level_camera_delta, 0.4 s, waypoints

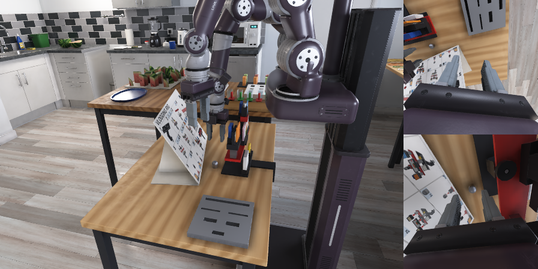R 43 476 961, 1 100 1, 94 0 -35, 43. L -19 297 727, 0 100 0, -64 0 -77, 46. Base. Camera 607, -2 43 90, 100 3 0

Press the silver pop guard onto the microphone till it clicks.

R493569474499491501500 L500500500500500500500 B500500500
